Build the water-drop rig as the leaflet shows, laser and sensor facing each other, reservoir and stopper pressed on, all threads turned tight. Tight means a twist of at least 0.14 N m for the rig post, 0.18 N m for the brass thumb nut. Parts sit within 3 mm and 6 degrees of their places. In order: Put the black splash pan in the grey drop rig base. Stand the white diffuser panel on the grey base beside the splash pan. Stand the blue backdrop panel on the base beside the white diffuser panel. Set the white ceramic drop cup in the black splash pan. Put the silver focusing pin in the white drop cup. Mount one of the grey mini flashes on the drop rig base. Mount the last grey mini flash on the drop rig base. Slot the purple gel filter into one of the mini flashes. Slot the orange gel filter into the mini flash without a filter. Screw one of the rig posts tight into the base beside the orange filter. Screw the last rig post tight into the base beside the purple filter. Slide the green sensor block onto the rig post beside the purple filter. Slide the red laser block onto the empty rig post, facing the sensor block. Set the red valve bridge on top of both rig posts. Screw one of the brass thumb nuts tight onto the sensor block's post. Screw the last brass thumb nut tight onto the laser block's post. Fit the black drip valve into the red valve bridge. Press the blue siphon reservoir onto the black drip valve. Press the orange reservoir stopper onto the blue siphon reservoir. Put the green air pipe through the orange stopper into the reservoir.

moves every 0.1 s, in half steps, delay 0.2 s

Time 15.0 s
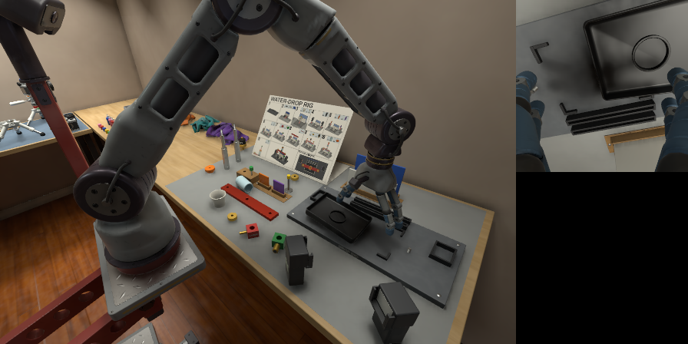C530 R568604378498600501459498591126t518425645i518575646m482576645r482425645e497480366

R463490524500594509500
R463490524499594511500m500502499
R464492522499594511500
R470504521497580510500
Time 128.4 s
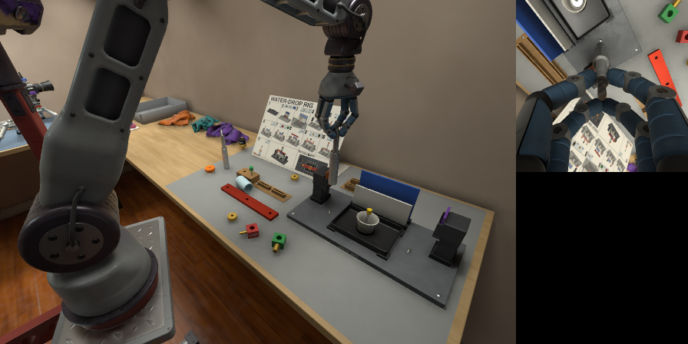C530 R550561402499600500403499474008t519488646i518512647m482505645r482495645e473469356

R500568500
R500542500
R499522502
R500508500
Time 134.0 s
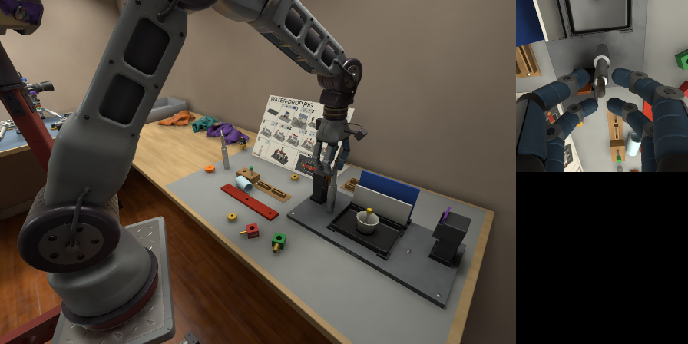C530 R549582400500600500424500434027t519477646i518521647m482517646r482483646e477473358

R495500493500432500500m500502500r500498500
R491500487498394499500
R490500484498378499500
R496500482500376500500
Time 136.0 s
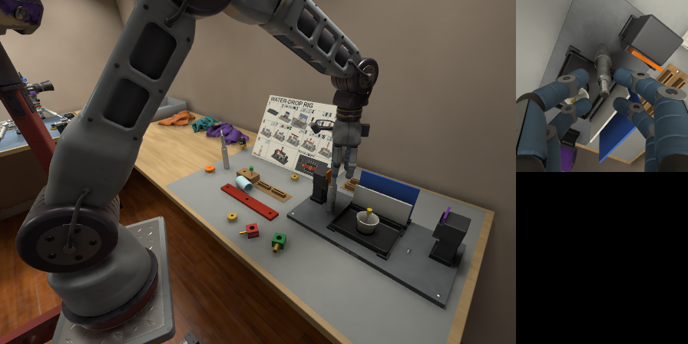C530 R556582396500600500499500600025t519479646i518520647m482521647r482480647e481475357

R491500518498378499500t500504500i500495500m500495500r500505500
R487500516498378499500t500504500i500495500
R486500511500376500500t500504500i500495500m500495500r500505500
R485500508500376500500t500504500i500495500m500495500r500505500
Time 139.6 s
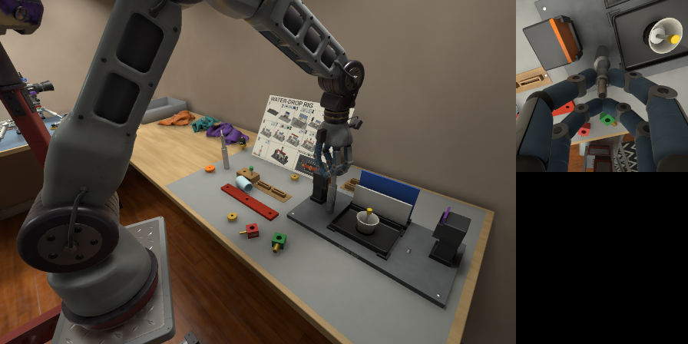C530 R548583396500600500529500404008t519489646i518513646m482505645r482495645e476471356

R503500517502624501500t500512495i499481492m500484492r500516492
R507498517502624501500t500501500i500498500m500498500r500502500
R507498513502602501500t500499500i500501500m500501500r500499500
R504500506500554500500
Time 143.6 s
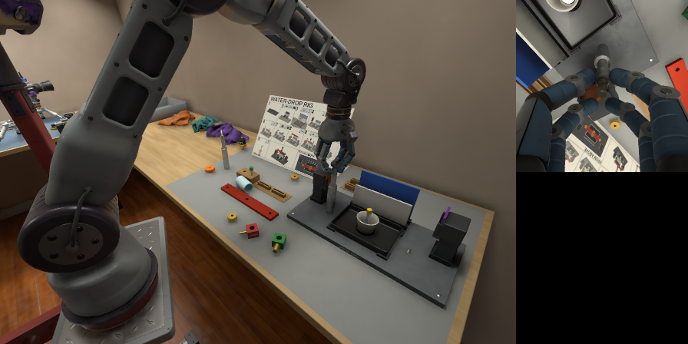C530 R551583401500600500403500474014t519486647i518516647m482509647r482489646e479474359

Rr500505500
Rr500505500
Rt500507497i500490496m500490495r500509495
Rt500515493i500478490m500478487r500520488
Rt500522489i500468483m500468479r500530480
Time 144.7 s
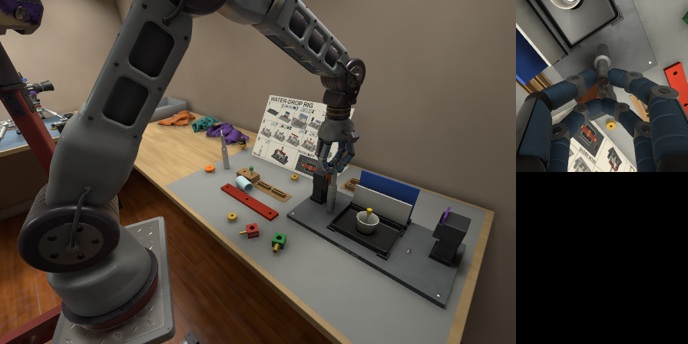C530 R551583401500600500404500473009t519489645i518513646m482504646r482494645e479474359

R518500496502622501500
R517500493502624501500
R515500487500624500500
R513500484500624500500
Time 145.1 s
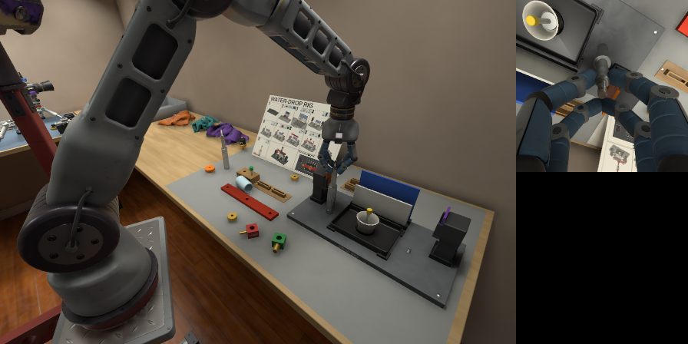C530 R554583401500600500413500550008t519488645i518513646m482504646r482494645e481476359

R509500482502624501500
R505500480502624501500
R499500479502624501500
R496500480502624501500
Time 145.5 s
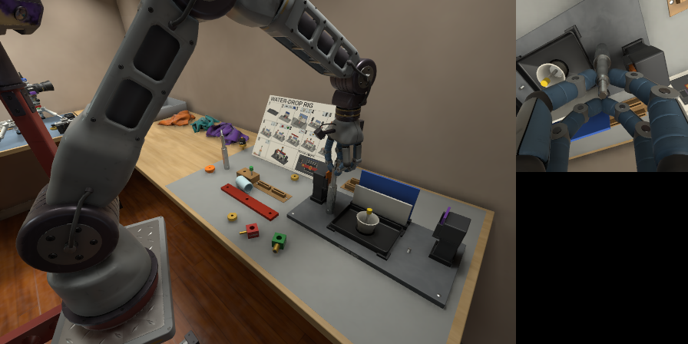C530 R556583397500600500485500599008t519489645i518513646m482504646r482494645e482476358

R491500482501624503500
R488500483499624502500
R484500487500624500500
R482500491502624501500
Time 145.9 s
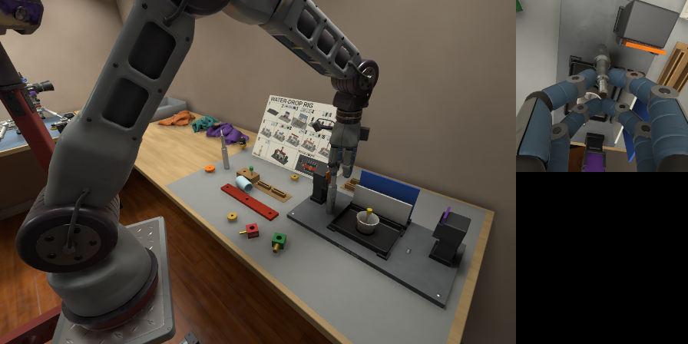C530 R555583394500600500568500574008t519489645i518513646m482504646r482494645e481474356

R480500495502624501500
R480500499502624501500
R480500504502624501500
R483498507501624503500
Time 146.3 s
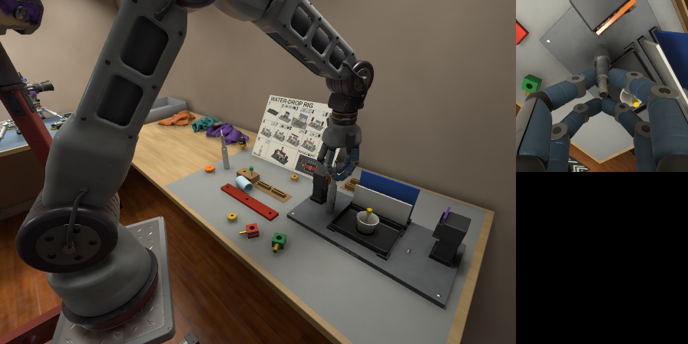C530 R551583393501600500600499493008t519489645i518513646m482504646r482494645e478472355

R483498512501624503500
R487500513500624500500
R491500518500624500500
R495500520502624501500
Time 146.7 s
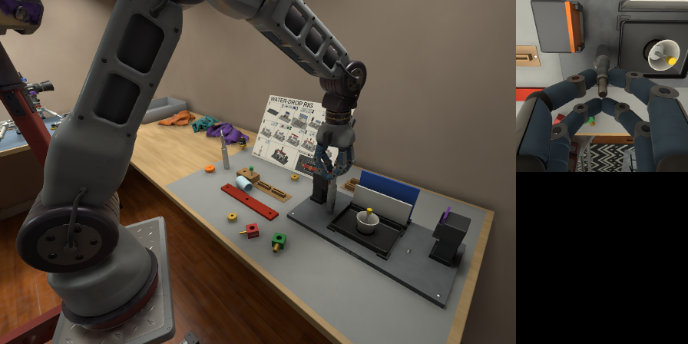C530 R548583395500600500557500418008t519489645i518513646m482504646r482494645e476471355

R499500520502624501500
R503500517502624501500t500514493i500476488m500477486r500522487
R507500517502624501500t500505498i500491497m500492496r500508496
R510500516500616500500t500499500i500501500m500501500r500500501
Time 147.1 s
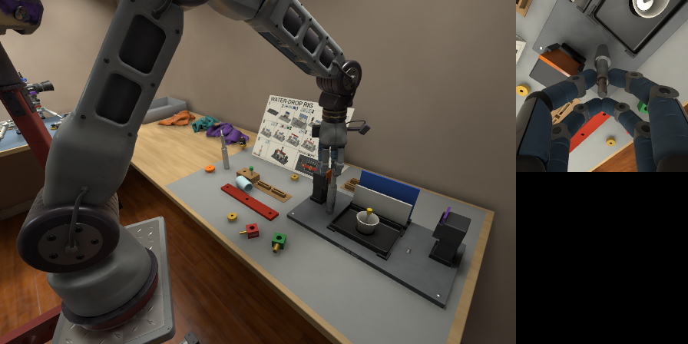C530 R547583399500600500471500404009t519489645i518513646m482504646r482494645e477472357

R506500510500574500500r500499500
R503500504500530500500i500501500
Rt500500499m500500499r500499499
Rt500498500i500502500m500502500r500498500
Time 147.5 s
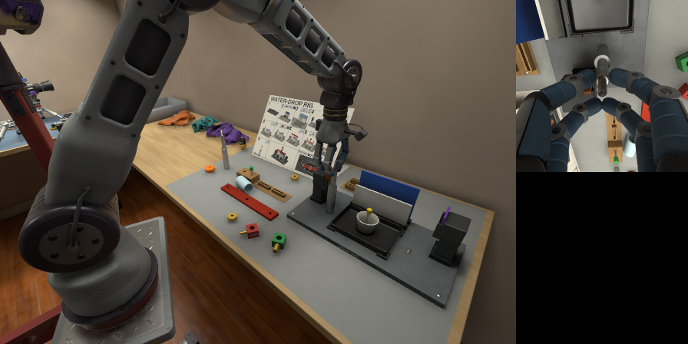C530 R549583401500600500425500434013t519486646i518515646m482506646r482492646e478473359

Rt500492500i500507500m500508500r500492500
Rt500490501i500508500m500512501r500489501
Rt500493501i500505500m500512500
R499500497500478500500t500499500i500501500
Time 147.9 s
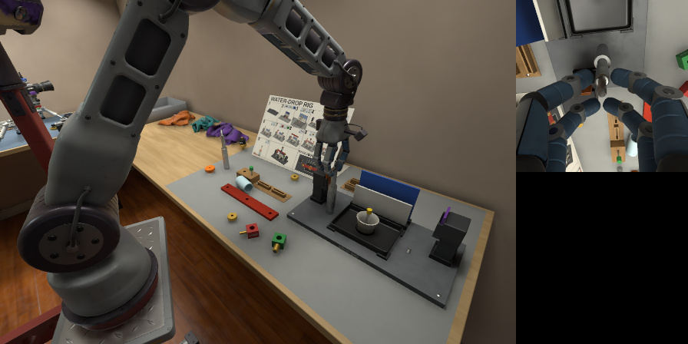C530 R549583401500600500425500434024t519480646i518520646m482512646r482486646e478473359

R495500493500434500500t500502500i500498500m500504500r500497500
R491500487500400500500
R490500484498388499500
R495500484498386499500
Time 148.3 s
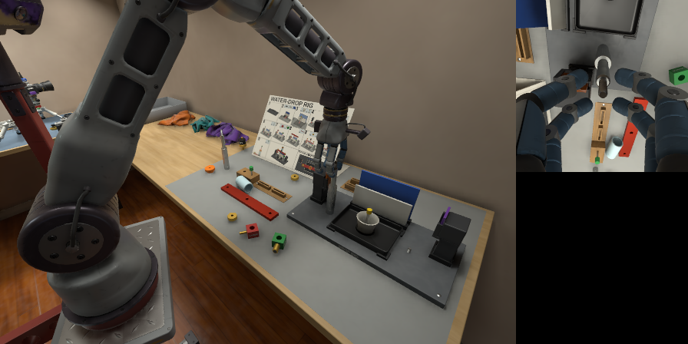C530 R548583399500600500457500410026t519479646i518521646m482520646r482480647e477473358

R499500484500386500500
R502500483500386500500
R506500483500386500500
R510500485498386499500
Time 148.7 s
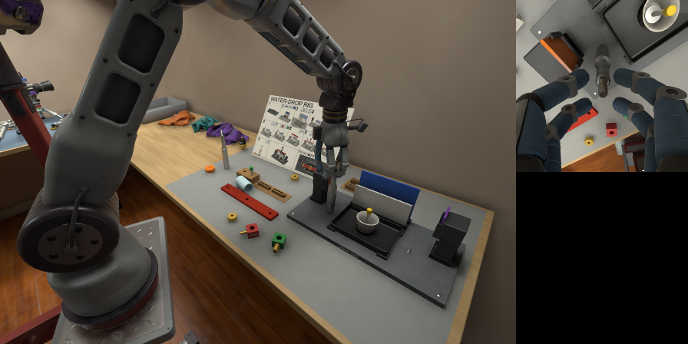C530 R547583396500600500537500407025t519479646i518520646m482520646r482480647e476472356

R513500487498384499500
R513500491500384500500
R515500492500386500500
R515500496498386499500
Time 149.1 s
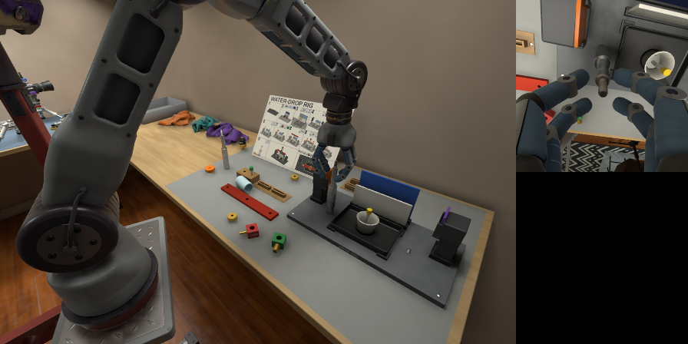C530 R550583393500600500594500465025t519479646i518520646m482520646r482480646e477472355

R518500500498386499500
R518500504500386500500
R517500506500384500500
R514500512501384498500
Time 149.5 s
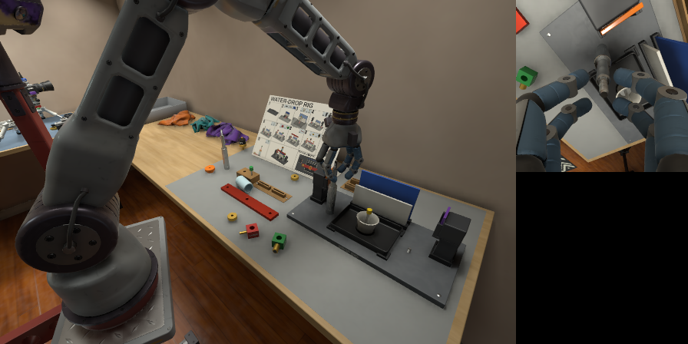C530 R553583393500600500589500545025t519479646i518520646m482520646r482480647e480474355

R511500514498386499500
R508500515498386499500
R505500516498386499500
R501500516500386500500
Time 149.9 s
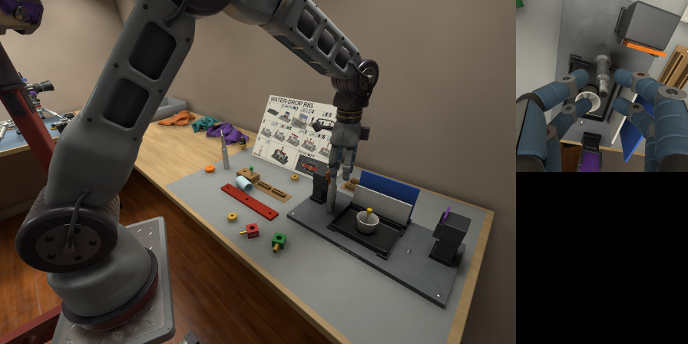C530 R556583396500600500527500596025t519479646i518520646m482520646r482480647e481475357

R497500519500384500500
R494500517500384500500t500502500i500497500m500497500r500503500
R492500516499386497500t500504500i500495500m500495500r500505500
R489500513499386497500
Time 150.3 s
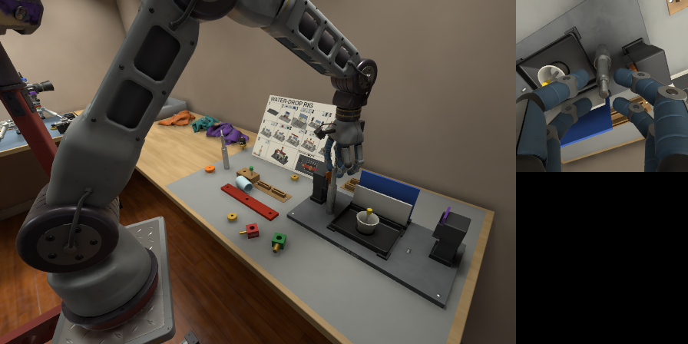C530 R555583399500600500447500585024t519480646i518520646m482520646r482480646e482476358

R486500511498386499500t500504501i500495500m500495500r500505500
R484500505500386500500t500504501i500495500m500495500r500505500
R483500503500386500500t500504500i500495500m500495500r500505500
R486500502498404499500t500505500i500501500m500495500r500505500
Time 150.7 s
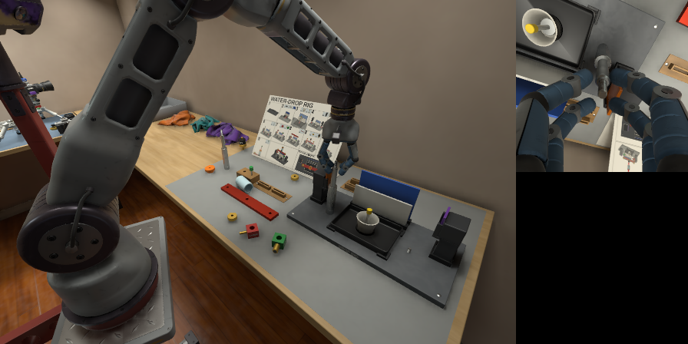C530 R553583401500600500402500518015t519485647i518515647m482514647r482486647e480475359

R493500501498444499500t500506500i500501500m500495500r500505500
R497500501500478500500t500501500m500495500r500505500
R498500499t500499499i500499499m500495500r500505500
Rt500506498i500493498m500496498r500504498
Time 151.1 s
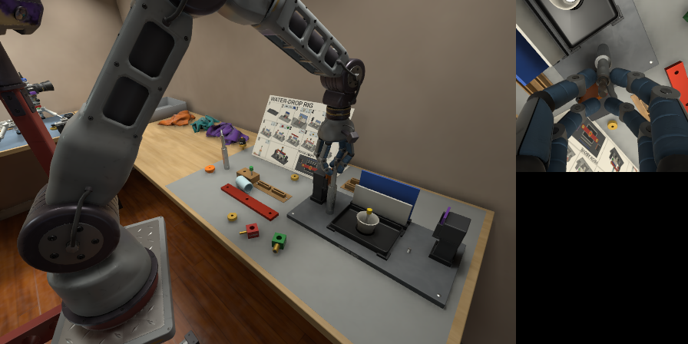C530 R551583401500600500404500472013t519488648i518517647m482508647r482492647e479474359

Rt500515494i500481492m500485492r500515492
Rt500523489i500471485m500474484r500526484
R504500500500522500500t500525487i500468482m500472482r500529482
R509500500500566500500r500528482
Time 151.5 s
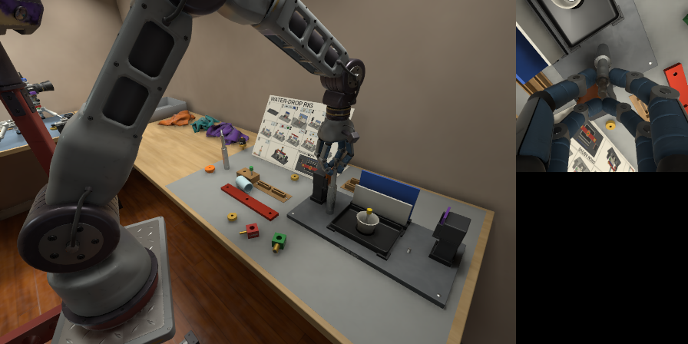C530 R551583401500600500404500472009t519489647i518514646m482505645r482495645e479474359

R514500498502600501500
R515500496502612501500
R515500492501616503500
R514500489501616503500
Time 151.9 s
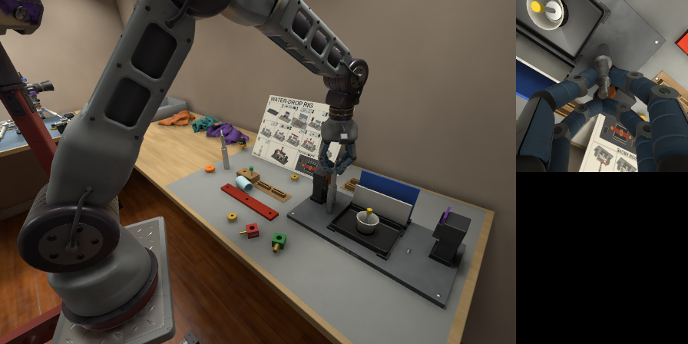C530 R553583401500600500405500532008t519490647i518514646m482505645r482495645e480476359

R511500487500616500500
R508500484500616500500
R504500484502616501500
R502500483502616501500
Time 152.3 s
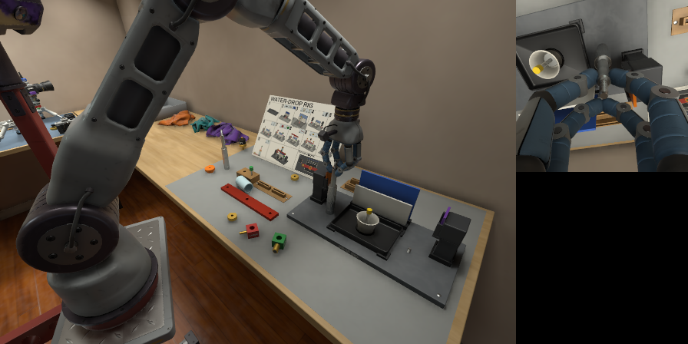C530 R556583398500600500461500592008t519490647i518514646m482505645r482495645e482476358

R497500483500616500500
R495500484500614500500
R492500485502614501500
R488500487502616501500
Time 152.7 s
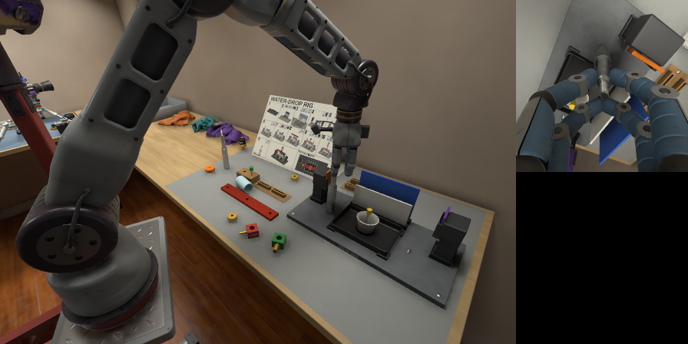C530 R555583395500600500541500591008t519490647i518514646m482505645r482495645e481475356

R485500490502616501500
R483500494502616501500
R484500496502616501500
R484500501500616500500
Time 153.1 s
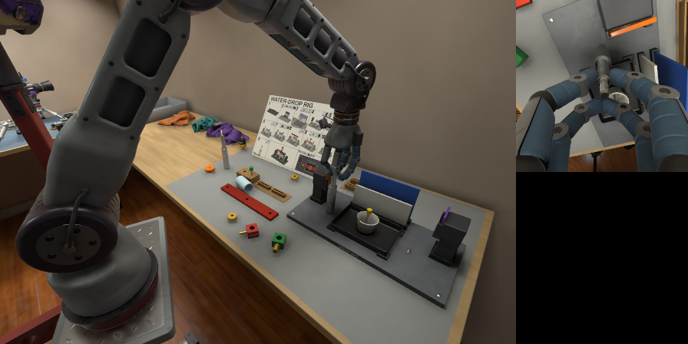C530 R552583393500600500595500530008t519490647i518514646m482505645r482495645e479473355

R483498503500616500500
R486498506502616501500
R487500509502614501500
R489500513502614501500
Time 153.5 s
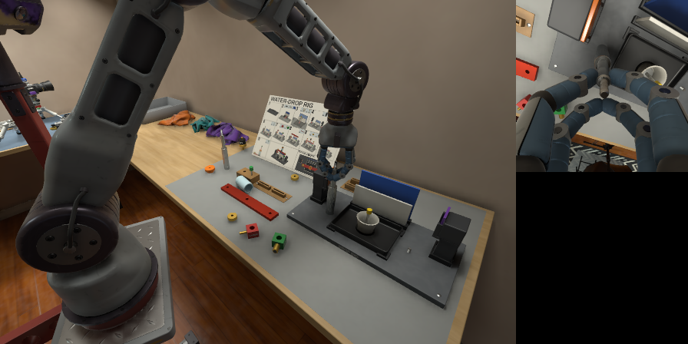C530 R549583393500600500586500449008t519490647i518514646m482505645r482495645e477472355

R490500515500616500500
R495500515500616500500
R498500517502616501500
R501498516502616501500
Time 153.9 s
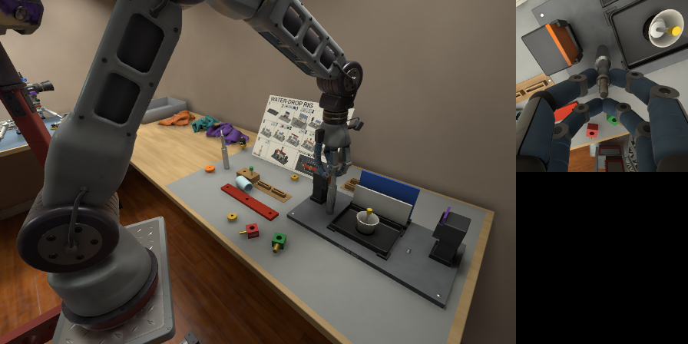C530 R547583397501600500521500402008t519490647i518514646m482505645r482495645e476472356

R505500516502616501500t500513494i500481492m500484492r500516492
R508500515502616501500t500501499i500498499m500498499r500502499
R508500511501596503500t500499500i500501500m500501500r500499500
R504500504499552502500
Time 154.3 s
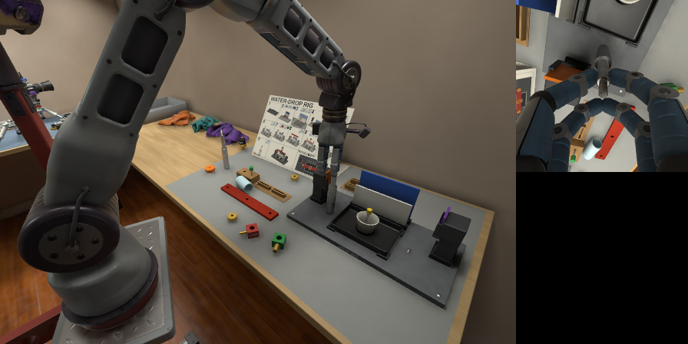C530 R548583400500600500441501419010t519489647i518514646m482506646r482495646e477473358

Rt500500499
Ri500501500m500500499r500500499
Rt500497500i500505500m500504500r500497500
Rt500493500i500508500m500511501r500489501
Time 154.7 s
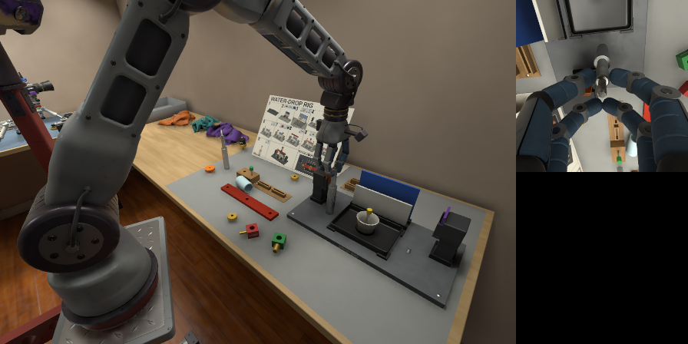C530 R549583400500600500424500434013t519486647i518516647m482507646r482493646e478474359

Rt500491499m500512501r500488501
R498500499500486500500t500495500i500504500r500490501
R494500495500442500500i500501500
R490500488501402498500t500501500i500499500
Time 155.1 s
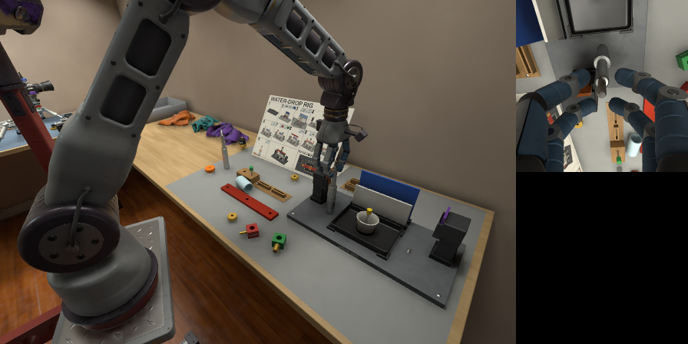C530 R549583400500600500427500432028t519478646i518523647m482518646r482482646e478474359

R492500485501386498500i500498500m500501500
R496500482498382499500r500499500
R500500482498382499500i500498500
R502500483498382499500
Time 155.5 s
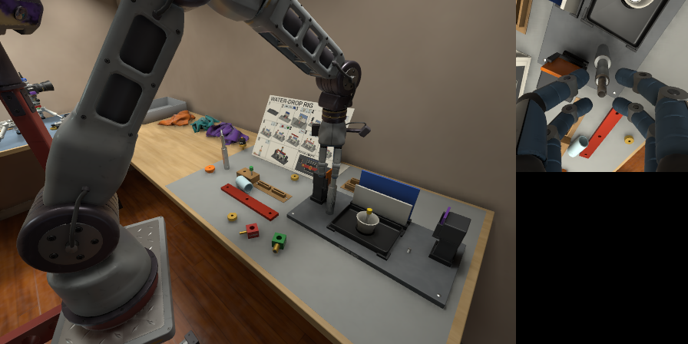C530 R547583398500600500495500400026t519480646i518522647m482520646r482480647e476472357

R506500483498382499500
R508500484498380499500
R512500486500380500500
R516500490500382500500
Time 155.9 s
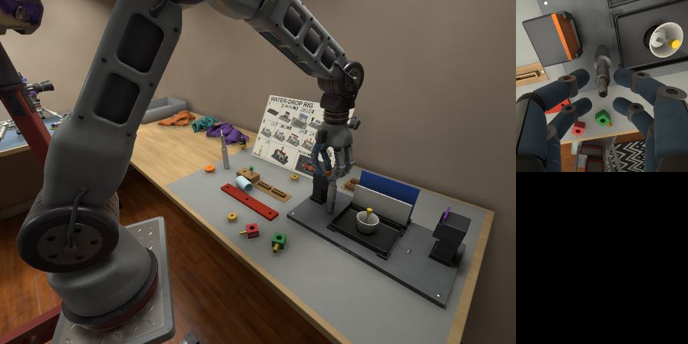C530 R548583394500600500572500431025t519480646i518520646m482520646r482480647e477472355

R519500494498382499500
R517500497498380499500
R517500502498380499500
R518500504500382500500t500502500i500498500m500498500r500503500
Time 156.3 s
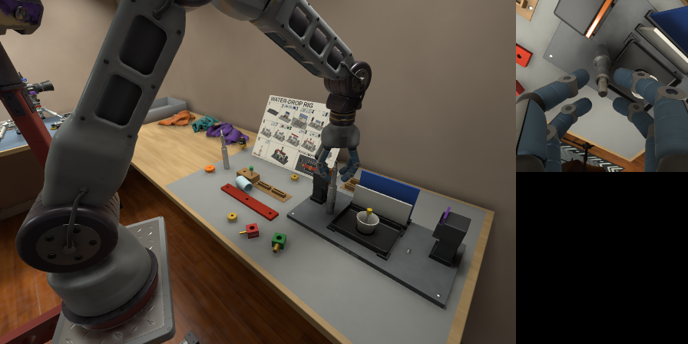C530 R552583393500600500600500510025t519480646i518520646m482520646r482480647e479473355

R516500508500382500500t500504500i500495500m500495500r500505500
R514500512498382499500t500504500r500505500
R510500516498382499500t500504500i500495500m500495500r500505500
R507500517498382499500t500504500i500495500m500495500r500505500
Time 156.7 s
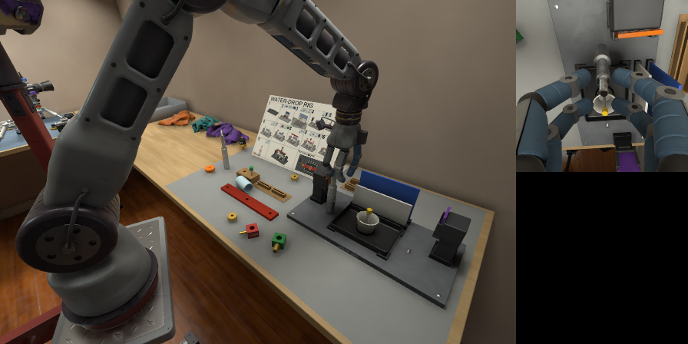C530 R555583394500600500558500582018t519483646i518517647m482517646r482483647e481475356

R503500517500380500500t500504500i500495500m500495500r500505500
R499500515500394500500t500504500i500500499m500495500r500505500
R500500509500434500500t500504500i500500499m500495500r500505500
R500500504500472500500t500499500m500495500r500505500
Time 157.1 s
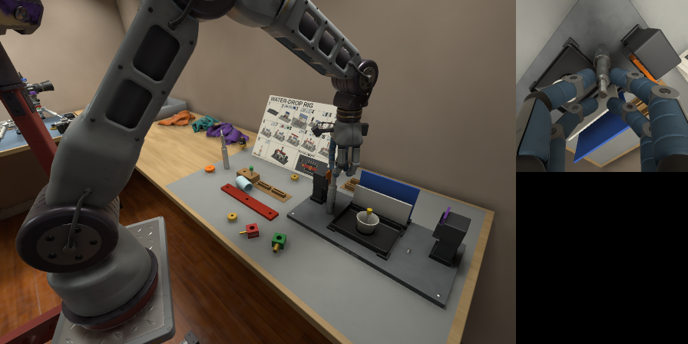C530 R556583398500600500479500598012t519487647i518515647m482511647r482489647e482476358

Rm500495500r500505500
Rt500503499i500496499m500497499r500504499
Rt500521490i500472486m500474484r500526484
Rt500535478i500454467m500457464r500543463
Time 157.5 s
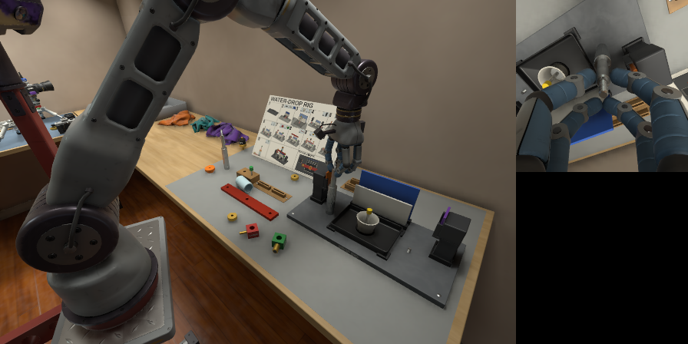C530 R556583398500600500467500594014t519487647i518516647m482507647r482493647e482476358

R499500497500514500500t499541469i500447453m500451450r500549449
R500498491500554500500m500452452r500548451
R500498487500592500500t500539470
R499498484500608500500
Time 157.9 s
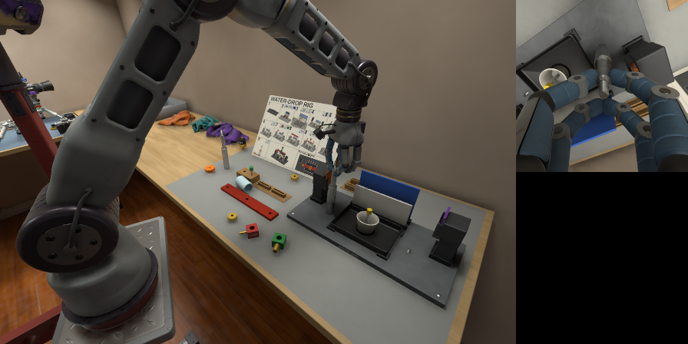C530 R556584397500600500483500599007t518490645i518514646m482504644r482496645e482476358

R495498484500610500500
R492498485502612501500
R488498487502612501500
R487498491502612501500
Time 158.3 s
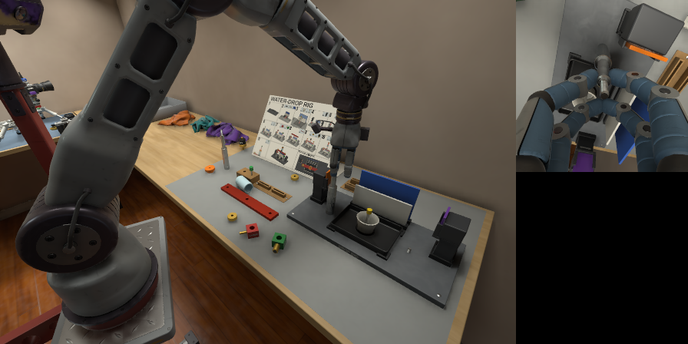C530 R555584394500600500558500581007t519491645i518514646m482504644r482496645e481475356

R486498493500612500500
R484498496500612500500
R483498498502612501500
R483498503502612501500
